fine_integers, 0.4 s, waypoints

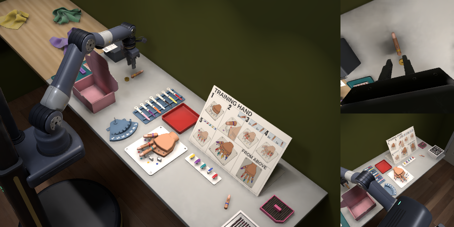R 645 168 84, 1 0 -100, -3 -100 0, 31. Base. Camera -308 -1240 1444, 46 52 -72, 75 -66 -1
64525,16810,8431,31365,-401,163,3079,0,0,0

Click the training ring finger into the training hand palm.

65347,16180,2007,31478,-265,135,3079,5,16,1
